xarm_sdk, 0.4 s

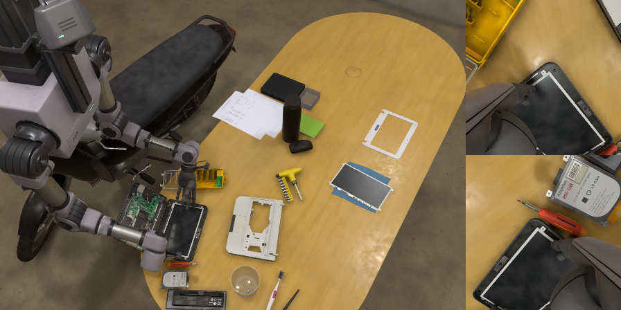R 310 -80 100, -4 97 -24, -5 -24 -97, 96, tips 15 -12 123, 30 137 104, 5 135 117, -20 144 98, -40 102 103. L 310 73 100, -3 -97 -25, 4 -25 97, 96, tips 15 12 123, 30 -138 103, 5 -136 117, -20 -140 103, -40 -101 104. Base. Camera 811 -773 1695, -18 57 -80, 97 23 -6
right.set_servo_cartesian([310.2, -79.7, 99.7, -103.9, 3.6, 1.4])
right.set_gripper_position(850)
right.move_thumb(15.0, -12.1, 122.9)
right.move_index(29.5, 137.1, 104.2)
right.move_middle(5.0, 135.3, 116.6)
right.move_ring(-20.1, 144.3, 98.0)
right.move_little(-39.8, 102.3, 102.9)
left.set_servo_cartesian([309.8, 72.8, 100.1, 104.3, 2.9, -1.1])
left.set_gripper_position(850)
left.move_thumb(15.1, 12.1, 122.9)
left.move_index(29.6, -138.2, 103.0)
left.move_middle(5.0, -135.8, 116.6)
left.move_ring(-19.6, -140.4, 102.8)
left.move_little(-39.5, -101.0, 103.7)
base.move(0.0, 0.0, 0.0)

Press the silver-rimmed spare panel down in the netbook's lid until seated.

right.set_servo_cartesian([306.9, -75.7, 93.8, -101.2, 3.3, 1.9])
right.move_thumb(15.0, -12.0, 123.1)
right.move_index(30.5, 143.1, 97.6)
right.move_middle(5.0, 150.9, 104.0)
right.move_ring(-20.0, 146.3, 95.1)
right.move_little(-39.4, 102.4, 102.9)
left.set_servo_cartesian([305.2, 69.6, 92.7, 101.0, 1.8, -1.8])
left.move_thumb(15.0, 11.9, 123.1)
left.move_index(30.6, -144.1, 97.2)
left.move_middle(5.0, -149.5, 105.6)
left.move_ring(-20.6, -146.0, 95.3)
left.move_little(-40.0, -102.3, 102.9)
base.move(0.1, 0.0, 0.0)
